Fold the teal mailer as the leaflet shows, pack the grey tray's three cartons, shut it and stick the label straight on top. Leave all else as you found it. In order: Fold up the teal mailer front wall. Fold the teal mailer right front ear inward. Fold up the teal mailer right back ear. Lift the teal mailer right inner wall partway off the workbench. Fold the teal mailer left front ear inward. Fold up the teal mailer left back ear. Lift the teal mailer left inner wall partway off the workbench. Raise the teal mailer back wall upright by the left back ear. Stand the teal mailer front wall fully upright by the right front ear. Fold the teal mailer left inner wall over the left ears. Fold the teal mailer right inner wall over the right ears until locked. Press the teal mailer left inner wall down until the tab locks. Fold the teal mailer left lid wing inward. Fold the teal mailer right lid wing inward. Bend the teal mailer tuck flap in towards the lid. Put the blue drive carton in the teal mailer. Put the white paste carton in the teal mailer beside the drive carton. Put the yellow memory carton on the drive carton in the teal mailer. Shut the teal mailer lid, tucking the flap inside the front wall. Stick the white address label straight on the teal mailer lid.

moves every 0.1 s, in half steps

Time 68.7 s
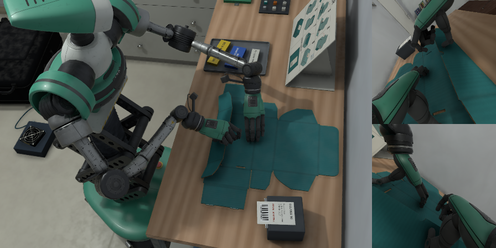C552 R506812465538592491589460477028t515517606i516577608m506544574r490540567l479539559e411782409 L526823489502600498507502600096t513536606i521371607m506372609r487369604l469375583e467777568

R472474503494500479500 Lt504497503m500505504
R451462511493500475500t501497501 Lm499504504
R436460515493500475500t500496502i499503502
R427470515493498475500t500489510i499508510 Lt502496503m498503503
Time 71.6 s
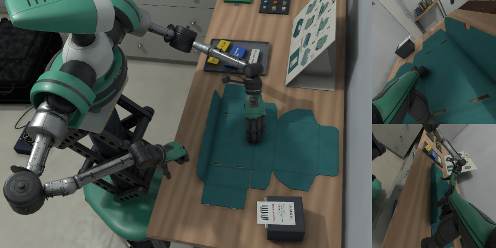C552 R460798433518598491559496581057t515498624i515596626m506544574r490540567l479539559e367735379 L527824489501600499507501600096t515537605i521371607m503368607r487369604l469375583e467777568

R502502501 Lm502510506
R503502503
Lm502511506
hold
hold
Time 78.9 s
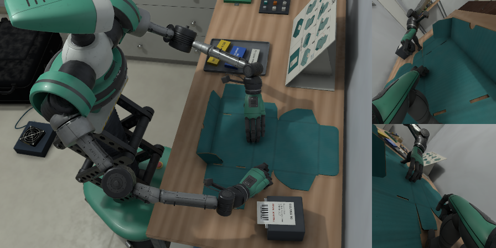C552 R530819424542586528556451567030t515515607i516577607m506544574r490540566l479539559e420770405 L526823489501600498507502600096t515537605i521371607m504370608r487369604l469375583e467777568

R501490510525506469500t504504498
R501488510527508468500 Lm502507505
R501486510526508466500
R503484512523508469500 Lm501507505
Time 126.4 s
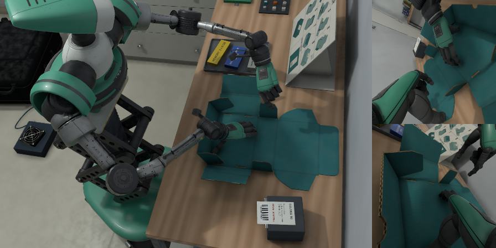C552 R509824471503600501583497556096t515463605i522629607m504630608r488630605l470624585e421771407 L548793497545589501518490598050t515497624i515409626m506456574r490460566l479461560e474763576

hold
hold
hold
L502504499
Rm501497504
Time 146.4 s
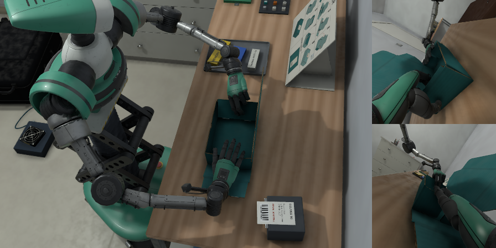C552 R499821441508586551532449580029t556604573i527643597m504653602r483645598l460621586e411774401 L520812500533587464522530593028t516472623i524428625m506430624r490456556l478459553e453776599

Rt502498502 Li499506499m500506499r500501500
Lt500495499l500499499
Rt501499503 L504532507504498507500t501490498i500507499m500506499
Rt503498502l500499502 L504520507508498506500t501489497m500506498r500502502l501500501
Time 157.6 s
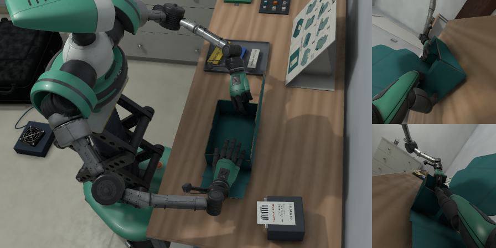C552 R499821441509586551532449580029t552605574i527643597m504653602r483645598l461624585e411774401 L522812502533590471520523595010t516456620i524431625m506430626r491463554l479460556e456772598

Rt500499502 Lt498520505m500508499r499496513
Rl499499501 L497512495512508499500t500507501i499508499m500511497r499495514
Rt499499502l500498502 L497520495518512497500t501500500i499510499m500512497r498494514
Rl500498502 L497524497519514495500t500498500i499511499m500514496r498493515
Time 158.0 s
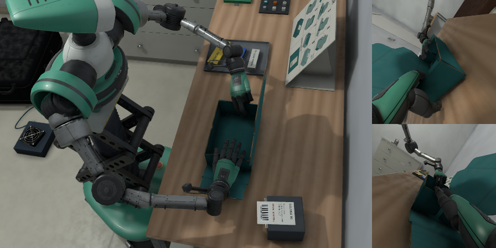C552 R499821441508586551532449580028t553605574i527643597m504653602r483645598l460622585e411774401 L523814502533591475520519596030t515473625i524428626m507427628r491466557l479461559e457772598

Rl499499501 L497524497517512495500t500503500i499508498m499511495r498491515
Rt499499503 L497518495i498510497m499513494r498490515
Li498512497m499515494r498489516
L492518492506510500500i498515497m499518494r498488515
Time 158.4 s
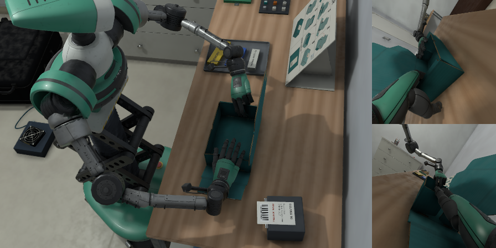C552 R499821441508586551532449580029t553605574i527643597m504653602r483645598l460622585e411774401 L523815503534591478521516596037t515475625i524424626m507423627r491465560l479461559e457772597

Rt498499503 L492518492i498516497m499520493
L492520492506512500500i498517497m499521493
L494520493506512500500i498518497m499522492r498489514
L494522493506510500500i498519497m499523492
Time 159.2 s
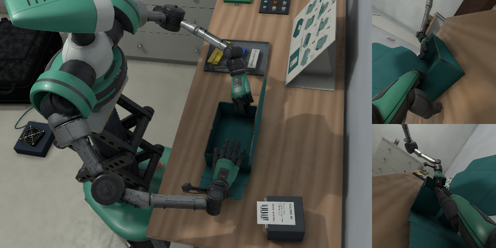C552 R499821441509586551532449580029t552604575i527643597m504653602r483645598l460624584e411774401 L523815502534590474520521596034t515476624i524427626m507425626r490464559l479461559e456773597

Rl500498502 Li497522495m498526489
Rt497500501l500499501 Lm499526488
Rl500498502 Lt500498500i498512498m499516493r498491513
Rt497501500l500499501 L496520493504514501500t500496499i500505499m499508497r498495509
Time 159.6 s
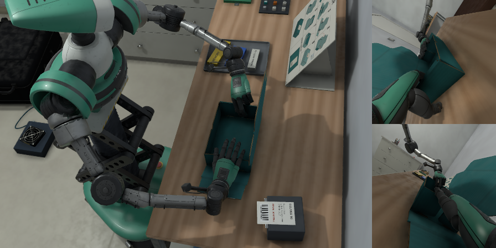C552 R499821441509586551531449580029t552604576i527643597m504653602r483645598l460623585e411774401 L523815502534590473520521596033t515475625i523428626m507426626r492464558l479461559e456773597

Rt497501500l500498501 L496518491499514502500t501484496i499509498m499512496r498495506l500500499
Rl499499500 L496516486495512503500t503471490i499517496m499518494r499496504l501500497
Rl499499500 L498514486493512504500t504465484i498523494m499524491r499497503
Rt498501500l499499500 L498512486491512504500t503476488r499497503l501499497
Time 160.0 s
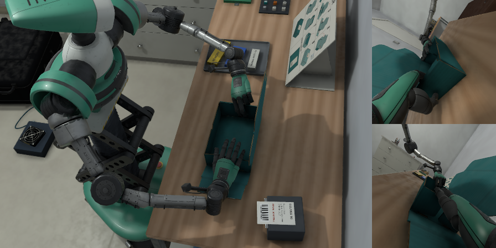C552 R499821441510586551531449580028t551605575i527643597m504653602r483645598l460623585e410774401 L523816501532589466522528594009t517454619i524431624m506429626r491463556l479461557e455775596

Rl499499499 L498510486491510504500t501491495i498514496m500516492r499497503l501499498
Rl499500499 L498502486501508502500t501497499i499508498m500510495r499498502l500500498e510498491
Rt500499500l499500498 L498494486510508499500t500503502i499503500m500504497r499498501l500500498e519484495
Rt501499500l499500497 L498488484518508497500t500510504i500498501m500500499r499497502l500500498
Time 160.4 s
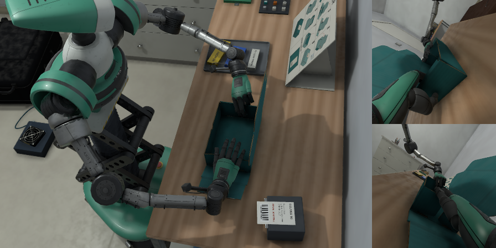C552 R499821441510586551531449580028t551605574i527643597m504653602r483645598l460624584e410774401 L523815500530588464523530592005t517454618i523434624m506433625r491462553l479460554e456775596

Rl499500498 L495484483520506497500t499512504i500497501m500499499r499497503l500499498
Rl499501496 L495490487t499512503i500499500m500501499r499497504l500499498
Rl501500500 L496496491508504498500t499511503i500503501m500505500r499498515l500501506
Rt499499503l501499503 L495500495i500505501m500507500r499496514
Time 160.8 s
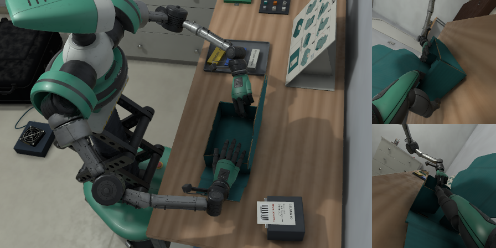C552 R499822441508586551532449580028t553605572i527643597m504653602r483645598l459625581e411774401 L523813499531590471525522594024t515468623i524429625m507428626r491461554l478460554e458772595

Rl501498503 Li500507500m499509499r499497516l501501506
Rt498499504l500499501 Li500510499m499511498r499495515l501500502
Rt497499504l500499501 Li499513499m499512497r498494516
Rt495499504l500498503 Lt500503501i499511499m500510497r498492515
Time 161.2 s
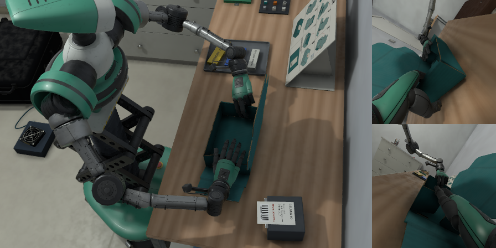C552 R499822441508586551532449580028t555605573i527643597m504653602r483645598l460623584e411774401 L524813499531591472522522595030t515472624i525427626m506428627r491465559l479461559e458772595

Rt496499504 L492506494t500508500i499505499m500505496r498490515
Rt496499504l500499502 L496512493501514498500t500513500i499500499m500498497r498489516
Rt497498504 L498516492501516498500t500512500i498498499m500497497r498489516
Rt495499504 L497516490503518497500i499500499m500499497r498489514
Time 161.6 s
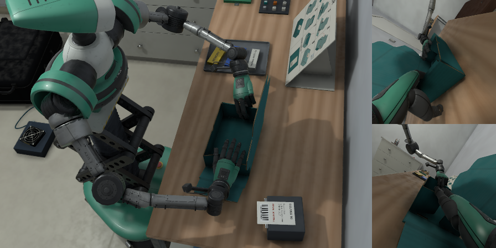C552 R499821441508586551532449580029t554604574i527643597m504653602r483645598l460622586e411774401 L524814499530591471523523595049t515484624i524418625m506420626r491464564l479461559e459773594

Rl500501500 L496512491503516495500t500503500r498489512
Rt498499503 Li500507501
Rt498499503 Li500509501r497489511
Rl500497504 Li500511501m500506498r498490510
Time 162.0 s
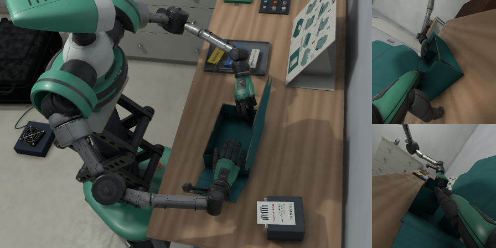C552 R499821441508586551532449580029t554604575i527643597m504653602r483645598l461623585e411774401 L525816499529591471524522594056t515486624i523413625m506417625r491463566l479461559e459773593

Rl499500500 L489494488i501513501m500507499r498490509
Rt497500502 L489484488i500515501
L488476487i500515501m500508499r498490509
Rt495500502l500498502 L489472488i500516500r498490509
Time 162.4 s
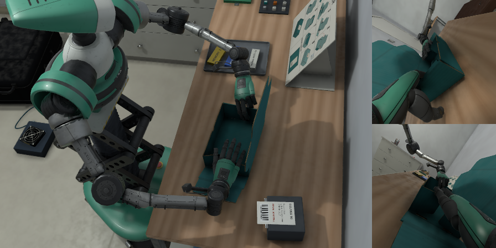C552 R499821441508586551532449580029t555604574i527643597m504653602r483645598l460623585e411774401 L525813498529591471524522595055t515487624i523414625m506418625r491462564l479461559e460773593

Rt496500502 L489478490i500517500m500508499r498489510
Rt495500502l500498501 Li500518500r498490510
Rt497499503l500501498 Li500518500r498491510
L491498496
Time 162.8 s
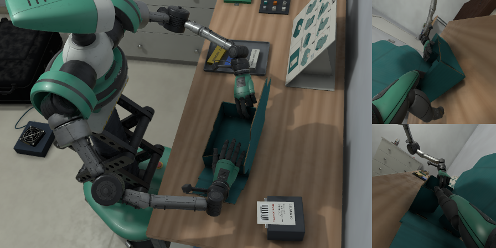C552 R499821440508585551532449580029t555604573i527643597m504653602r483645598l460622586e411774401 L525810497530591472523521595054t515487624i524417625m506419625r490461563l479461559e460772593

Rt497499504l500501498 Li499518499r498490511
Rt497499504l499501499 Li498518499m500508498
Rl499501499 Li498518499r498491511
Rt494499504l499501498 Lr498492510
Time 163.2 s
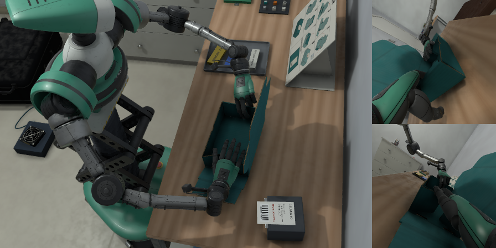C552 R499821441508585551532449580029t557604574i527643597m504653602r483645598l460624583e411774401 L525810497530591472523521595053t515487624i524419625m507419625r490461563l479461559e460772593

R500512500l500499500 Lm499508498r498491511
R500510500 Li498518499
R500506500l500499502
R500504500t498498504
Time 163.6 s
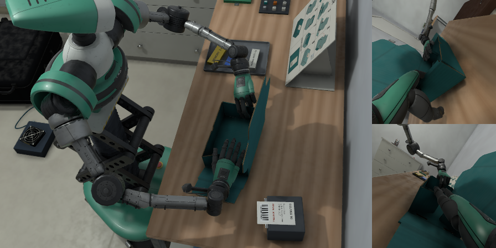C552 R499821441508585551532449580030t555603574i527643597m504653602r483645598l460624583e411774401 L525810497530591472523522595052t515487624i524420625m506419625r490461563l479461559e460772593

R500504500t499498504l499499502 L491500496501518496500r499490512
Rl499499502 L491500490501524496500m500509498
Rt499499503l499499502 L490500484500528494500i498516500
Rt498500502l500498502 L486500479500530494500
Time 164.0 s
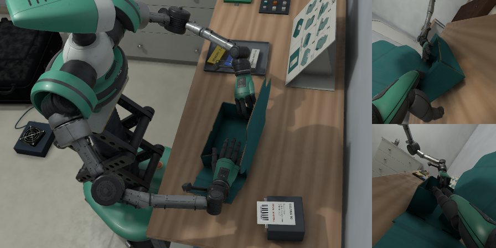C552 R499820441508586551532449580032t559601576i527643597m504653602r483645598l460623584e410773400 L525810496530591470529521593052t515487624i523419625m506419625r491462563l479461559e461772592

Rt495501502l500498502 L487502481500530494500
Rt495503499 Lr498491510
Rt499502497l500500501 Lr497490511
Rt501502497 Li500516499
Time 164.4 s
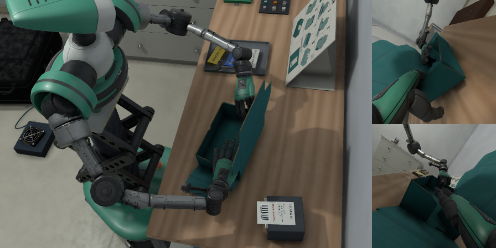C552 R499821440509586550532450580030t554604576i527643597m504653602r483645598l460623586e410774400 L525811494528591469533521592051t515487624i523420626m506420625r491462563l479461559e462773589

hold
Rl500500499
Rl500500499 L488500495
hold
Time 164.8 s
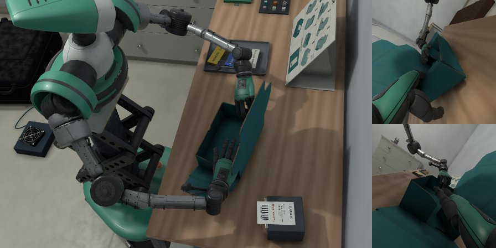C552 R499821440509586550532450580029t555604574i527643597m504653602r483645598l460621588e410774400 L525811494528591469533521592051t515487624i524421626m506420625r490462563l479461559e462773589

hold
R498474501
R498446499 L487500497498516494500i498515499m500507498
R490426486494502500500l499502496e478468464 L480504509497508495500i498514499
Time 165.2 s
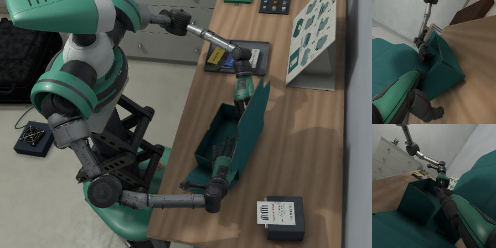C552 R498815440509586550532450580029t555604574i527643597m504653602r483645598l461620589e408772398 L524810494529590468533522592053t515487624i524420626m506418625r490462563l479461559e462773589

R482420472486504495500e465458453 L471510524495498497500
R475416461484506494500l500502497e456454452 L467514533496494499500m500511498r499491510
R475416461486506493500e456454458 L467516533496492501500m500513498r499491510
R475418459483506492500l498503496 L472518528496494501500m500514498
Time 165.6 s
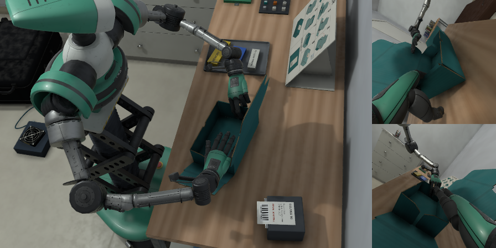C552 R494799433515591539533458585029t555604574i527643597m504653602r483645598l463620589e400764389 L519813500531589467522527594052t515487624i524422626m506417625r490459566l479461559e455773598

R478426462485506491500 L479520522498496499500m500514498
R485450475491504496500l496503495 L487514514
Rl496503495 L493506506i498510499r498493507
R499494498500502500500l496503495 Li498509499m498514497r498495506
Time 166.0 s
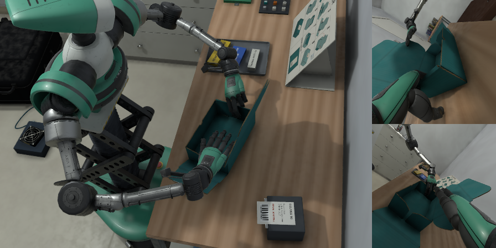C552 R491791429518593533533463587029t555604574i527643597m504653602r483645598l462621588e395758385 L517815502532589467518528594051t515487624i524424626m508418626r490458568l479461559e452773602

Rl496503494 Li498508499
Rl496503494 Li499508499
Rt501500500l499501498 Li499507499m498515496r498495505
Rt511492504i500495506m501498502r500499501 Li499506499r498496505
Rt523468520i499487514m501487511r501475518l500494506 Lr498496504
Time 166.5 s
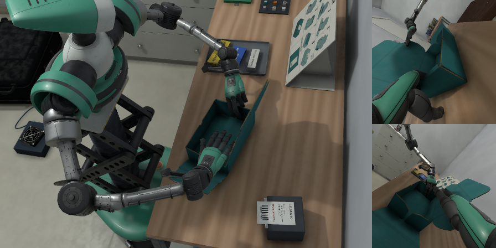C552 R491791429519593532533463587031t562600577i527641600m504652604r483644599l462621588e395758385 L517815502531589467519528594051t515487624i524423625m507418626r490458569l479461559e452773601

Rt514439538i498473522m502470519r504430520l505462517 Li498505500
Rt481415546i498473520m502464519r507403486l511428501 Lm497516496
Rt440414531m501468511r506425452l515427469 Li499504500
Rt448442513i499487506m500481504r504466451l507457455
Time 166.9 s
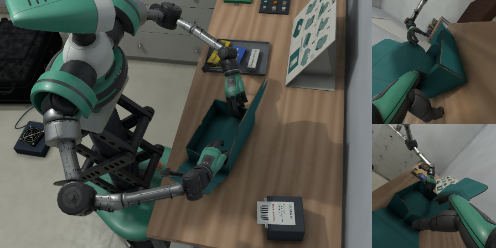C552 R491791429519593533534463587090t537506626i524612621m506611625r490541581l474541580e394758385 L517815502531589467519528594051t515487624i523422625m507418626r490458568l479461559e452773601

Rt466469499m500491501l505492463 Li499504500m497516495
Rr500500492l503503483 Li499504500r498497504
Rt494496498l501503491 Li500503500
Rl501503495 Lm497516495
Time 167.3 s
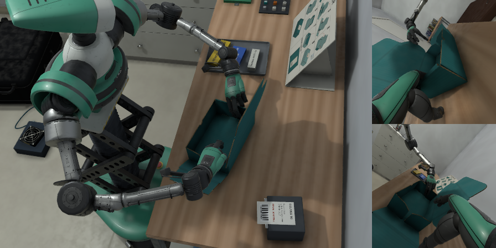C552 R491791428519593532534463586096t516487623i524606624m506606625r490540566l478542553e394758385 L517815502531589467519528594051t515487624i523422625m507419625r490459568l479461559e452773601

Rt498503501i500497501m500499500l501500500 Lr498497503
R473498499t499509502i500488502m500493500l501497506 L498492501i499503501m497517495
R433496497t500513501i500484501m500488500l501496507 L498482501t500499500m497513497r499499501
R412498480499506498500t500512500i500487500m500488500l500498505 L498476499503508495500t500493500i500501500m499504499r500501499
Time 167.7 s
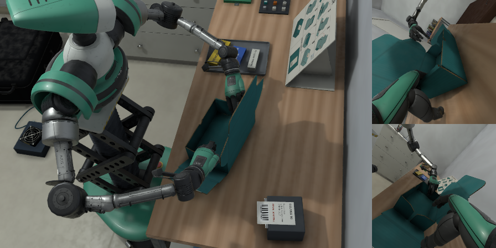C552 R483790428519593532534463586081t515499625i524592626m506597625r490540566l479539558e388756383 L517813502531589467520528594051t515486624i523421626m506419625r490459567l479461559e452772602

R415506458499514496500t500510500i500489500m500488500 L495476497503514495500t500488500i500501500m500501500
R426514439499518496500t500511500i500494500m500488500l500500501 L498484492505520495500t500492500i500501500r500500499
R436518428498520494500t500505500i500494500m500488500 L499494488505524497500t500499499i500504499m500503499r500500499
R443524424498518494500t500504500i500495500m500495500 L499500488505526497500t501496498i500507499m500507498r500500497l500500498
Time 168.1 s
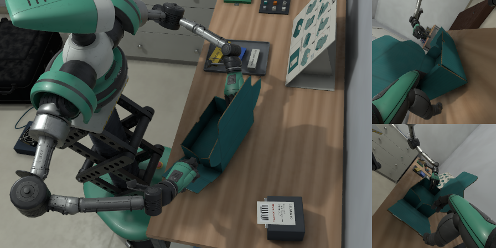C552 R468793415528592528544462582059t515509625i524583625m506583625r490540566l479539559e368741380 L516811500528589465534525591042t515478624i524423625m507418626r490460565l479461559e455772599

R445530424498518494500t500503500m500496500 L497500488505526497500t501490498i499510499m500510498r500500497l501500497
R454548434504510493500t500504500 L497500488505526497500t501490498r500500497
R467568445510502491500t500500499m500499500 L496500486505526497500t501490498i499510499m499511498r500500497l501499497
R483560467511498493500t500505500i500496500m500497500r500500499 L497502490505520497500t500493498i499509499m499510498r500499498
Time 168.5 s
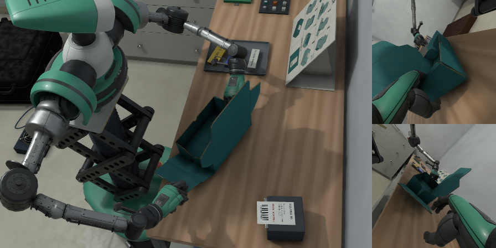C552 R460804402534589530546456577054t515512624i524580625m506581625r490540566l479539559e363732380 L515811497524590463550521584025t516466621i523428625m507425625r491462559l479461555e459773594

R492530486505498497500t500501500i500499500m501500500r500500501 Lr499499498l500500498
Rr500500501 Lt500498500l500500498
R499498502i500502500m500501500r500500501 Lr499498500l500500498
Ll500499498
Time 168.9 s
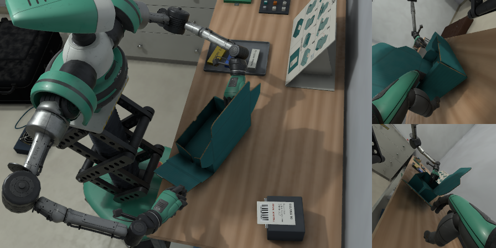C552 R459806402535588531545455577051t515513624i524580625m507580625r490540567l479539559e364734380 L515811497523590464552520583020t516463621i523430625m507427625r491461556l479460553e460773592

Rr500500499
Lr499498501l500499499
R502498499 Ll500499499
Lr499498501l500499499
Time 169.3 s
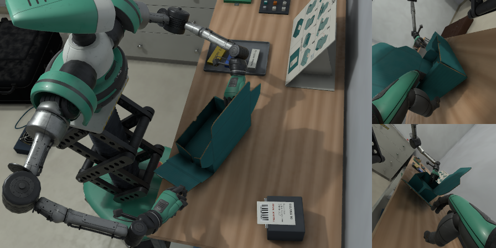C552 R460806401534589531545455577052t515513624i524580625m506580625r490540566l479539559e364734380 L515811497523590464552520583020t516463621i523430625m507427625r490459555l478459551e460773592

Lr499498501
hold
Lr499498501
L500500500t500496498i499508498m499508497
Lt501486494i499513496m499513495r500499501
Lt502484493i499514496m499514495
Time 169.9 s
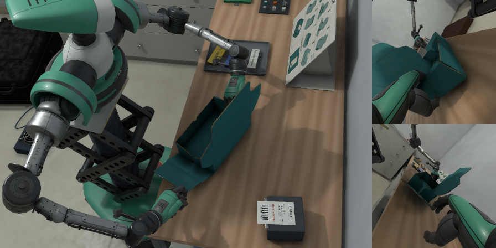C552 R460806401534589531545455577052t515513624i524580625m506580625r490540566l479539559e364734380 L515811497523590464552520583014t516458619i523432624m506428624r490458554l478458551e460773592

Lt502484493i498518495m499518494
Lt501491497m499517495
Li498517495m499518494
hold
Lt501491496
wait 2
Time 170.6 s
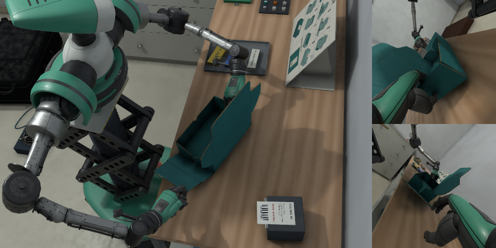C552 R460806401534589531545455577052t515513624i524580625m506580625r490540566l479539559e364734380 L515811497523590463552521583003t517451617i524435624m506431625r491458553l478458551e460773592

R506500498500498500500 L501500502501498498500
R520500489498494501500 L503502503499490498500
R534500481498490501500 L504504507500484500500e491494521
R542500479498488501500 L504506509498480501500
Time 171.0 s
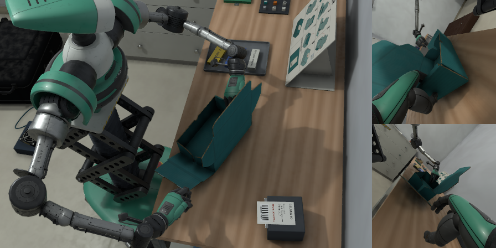C552 R464806399533589532541456580052t515513624i524580625m506580625r490540566l479539559e366740380 L516811498524590464545522587003t516452618i524436624m506430625r491458554l478458551e459773594

R544500478498488501500e544550503 L504506509498478501500t502490495i498515495
R542500479496488501500e551544505 L504504507498478501500
R541498477496488501500 L504504509498478499500
R541502477496490501500 L504504509498478499500t504488494i497512496
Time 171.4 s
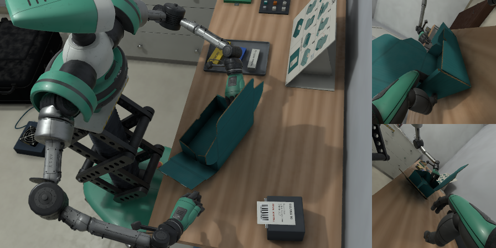C552 R472806395530590533535457583052t515513624i524580625m506580625r490540566l479539559e376751381 L517812499528590466532525591004t515453618i524438624m506430625r491458554l478458551e456772598

R543500476496490501500 L504506507498478501500
R542500479496488501500 L506504507498478501500
R537500482498490501500 L504504507498480501500t506487493
R522500490498494501500
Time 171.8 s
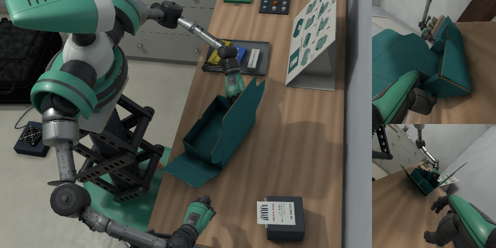C552 R481806390526590534529459587052t515513624i524580625m506580625r490540566l479539559e390757384 L518813501532589469517527595005t513454618i522438624m507430625r491458555l478458551e453772602

hold
L498500499499498498500t508485493i499510497
hold
hold
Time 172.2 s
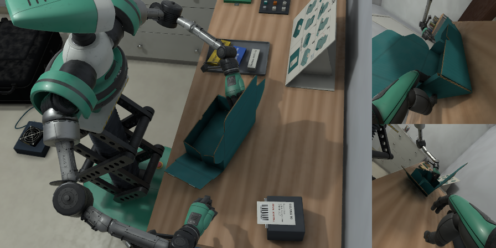C552 R481806390526591534528460587052t515513624i524580625m506580625r490540566l479539559e391757384 L518813501532589468516528595005t514454618i523438624m507430625r490458555l478458551e453772602

hold
hold
Lt509485492
L500498500
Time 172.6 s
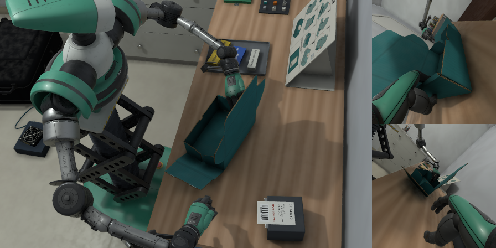C552 R481806390526591534528460587052t515513624i524580625m506580625r490540566l479539559e391757384 L518813501532589468516528595005t514454618i523438624m507430625r490458555l478458551e453772602

hold
hold
L500500500t509486493
Lt509489495i499508498m499516494
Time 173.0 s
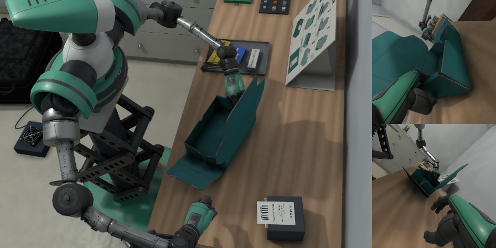C552 R481806390526591534528460587052t515513624i524580625m506580625r490540566l479539559e391757384 L517813501533589468516528595005t514454618i523438624m507430625r490458555l478458551e453771602

Re502520508 Lt509492496i499506498m499515494
Re502534514 Lt509493497m499514495
Re504538515 Li499505498m498513495
Re507534517 Lt508493497
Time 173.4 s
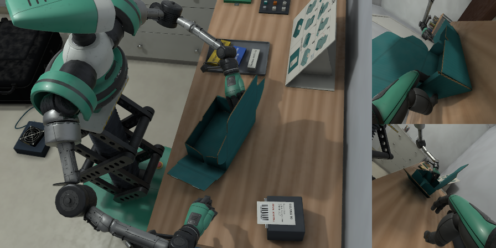C552 R481806390526591534528460587052t515513624i524580625m506580625r490540566l479539559e391763386 L517813501533589468516528595006t515455619i523438625m507430626r490458555l478458551e453772602

Re507534519 Lt508494497m498512495
Re509534520 Li499504498
Re512534522 Li500504499
R499498502e510534522
